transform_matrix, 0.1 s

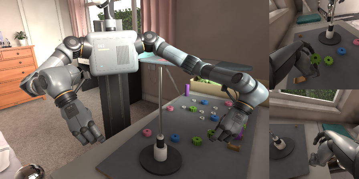R 644 -129 173, -15 40 -91, 98 16 -9, 17, tips 17 23 108, 26 69 109, 6 44 75, -13 40 66. L 624 306 68, -39 -26 -88, -71 70 10, 19, tips 17 -21 108, 26 -70 109, 6 -45 64, -13 -42 57. Base. Camera 1114 -111 489, -92 20 -34, 23 97 -5
right matrix: -0.106 0.983 -0.147 0.644 0.905 0.157 0.396 -0.129 0.413 -0.091 -0.906 0.173; gripper: 0.017; thumb: 0.017 0.023 0.108; index: 0.026 0.069 0.109; middle: 0.006 0.044 0.075; ring: -0.013 0.040 0.066
left matrix: -0.589 -0.708 -0.390 0.624 -0.665 0.699 -0.263 0.306 0.458 0.105 -0.883 0.068; gripper: 0.019; thumb: 0.017 -0.021 0.108; index: 0.026 -0.070 0.109; middle: 0.006 -0.045 0.064; ring: -0.013 -0.042 0.057
base: 0.000 0.000 0.000

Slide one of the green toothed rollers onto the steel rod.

right thumb: 0.018 0.023 0.108; middle: 0.006 0.044 0.074
left matrix: -0.538 -0.759 -0.366 0.626 -0.707 0.643 -0.295 0.283 0.459 0.101 -0.883 0.108; gripper: 0.004; thumb: 0.019 -0.025 0.107; index: 0.026 -0.065 0.108; middle: 0.006 -0.045 0.066; ring: -0.013 -0.042 0.058
